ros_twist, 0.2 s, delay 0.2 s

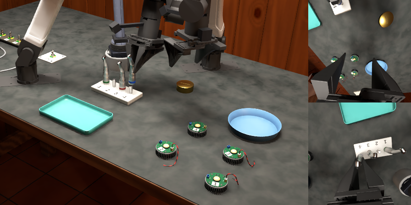R 229 -4 97, 18 -20 -96, -77 -64 -1, 17. L 326 114 156, 5 -3 -100, -23 97 -4, 75. Camera 1350 -233 644, -84 22 -50, 23 97 4

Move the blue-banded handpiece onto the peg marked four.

right_twist: {linear: {x: -0.001, y: -0.003, z: -0.019}, angular: {x: 0.00, y: 0.00, z: 0.00}}
right_gripper: {position: 0.014}
left_twist: {linear: {x: 0.000, y: 0.000, z: 0.000}, angular: {x: 0.00, y: 0.00, z: 0.00}}
left_gripper: {position: 0.075}
